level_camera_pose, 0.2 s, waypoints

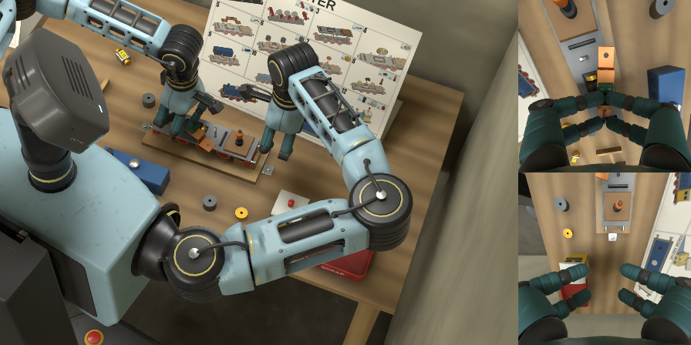R 120 1308 905, 0 100 1, 34 -1 94, 35, tips 19 -25 110, 19 25 110, -19 25 109, -19 -25 110. L -70 1382 994, 1 100 0, -59 1 -81, 0, tips 19 8 109, 19 -8 109, -19 -9 109, -19 10 109. Base. Camera 1459, 5 84 54, 100 -6 0
R530827476500600501534499594035t500500500i500500500m500500500r500500500 L483846498501600500441501419000t500500500i500500500m500500500r500500500 B500500500

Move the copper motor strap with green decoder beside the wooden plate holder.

R530827477500600501534499594035t500500501i500500501m500500501 L483846499501600500441500419029t500516507i500482507m500495501r500505500
